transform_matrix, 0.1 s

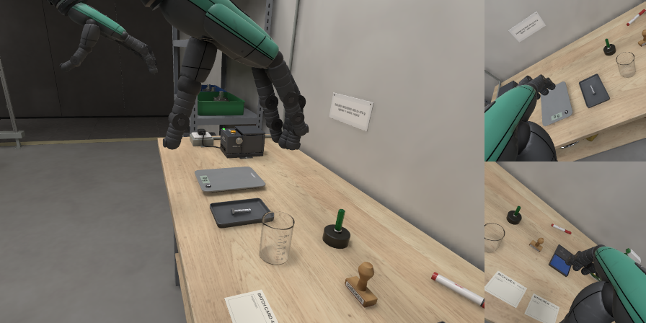R 511 7 349, 0 0 -100, 100 0 0, 96, tips 15 -12 123, 21 106 124, 4 106 125, -13 107 122, -28 104 102. L 372 404 368, 2 -12 -99, -99 -14 0, 96, tips 15 36 106, 21 -130 107, 4 -131 108, -13 -131 105, -31 -125 83. Camera 426 -265 432, 32 87 -37, 94 -32 6
right matrix: 0.000 1.000 -0.001 0.511 1.000 0.000 0.000 0.007 0.000 -0.001 -1.000 0.349; gripper: 0.096; thumb: 0.015 -0.012 0.123; index: 0.021 0.106 0.124; middle: 0.004 0.106 0.125; ring: -0.013 0.107 0.122; little: -0.028 0.104 0.102
left matrix: 0.139 -0.990 0.016 0.372 -0.983 -0.140 -0.121 0.404 0.122 0.001 -0.993 0.368; gripper: 0.096; thumb: 0.015 0.036 0.106; index: 0.021 -0.130 0.107; middle: 0.004 -0.131 0.108; ring: -0.013 -0.131 0.105; little: -0.031 -0.125 0.083

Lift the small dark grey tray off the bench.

left matrix: 0.305 -0.952 0.033 0.411 -0.924 -0.304 -0.233 0.427 0.232 0.041 -0.972 0.346; thumb: 0.015 0.036 0.107
